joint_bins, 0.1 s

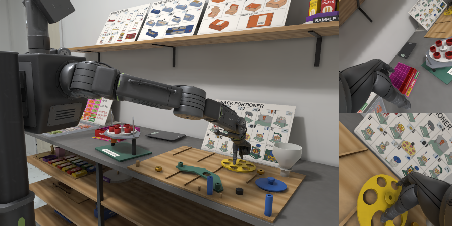R joints 69 58 -91 50 97 -32 -5, 610 -521 41, 0 0 -100, 99 -10 0, 53, tips 12 -6 105, 12 83 106, 5 36 62, -8 34 55, -18 33 50. L joints 120 76 -104 108 95 -66 10, 503 321 331, 0 0 -100, -92 39 0, 54, tips 13 6 104, 12 -85 105, 5 -36 62, -8 -34 55, -18 -32 50. Torso joints 753. Base. Camera -448 -795 420, 85 50 -16, 51 -86 1

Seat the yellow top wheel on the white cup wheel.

124 122 135 114 140 122 113 168 128 128 128 128 128 128 128 128 128 128 128 128 128 128 128 128 128 128 128 128 128 128 172 128 128 128 128 128 128 128 128 128 128 128 128 128 128 128 128 128 128 128
